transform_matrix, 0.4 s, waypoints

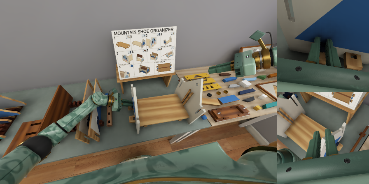R 397 -413 360, 54 54 -65, 71 -71 0, 12. L 455 -26 94, -2 -88 -47, -100 2 0, 13. Base. Camera 126 -15 628, 61 -12 -78, -19 -98 0
right matrix: 0.461 0.706 0.537 0.397 0.457 -0.708 0.539 -0.413 0.761 -0.003 -0.649 0.360; gripper: 0.012
left matrix: -0.007 -1.000 -0.019 0.455 -0.466 0.020 -0.885 -0.026 0.885 0.003 -0.466 0.094; gripper: 0.013
base: 0.000 0.000 0.000

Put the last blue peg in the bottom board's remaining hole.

right matrix: 0.461 0.706 0.537 0.398 0.457 -0.708 0.539 -0.413 0.760 -0.003 -0.649 0.361
left matrix: -0.005 -1.000 -0.019 0.464 -0.488 0.019 -0.873 0.001 0.873 0.004 -0.488 0.127; gripper: 0.038
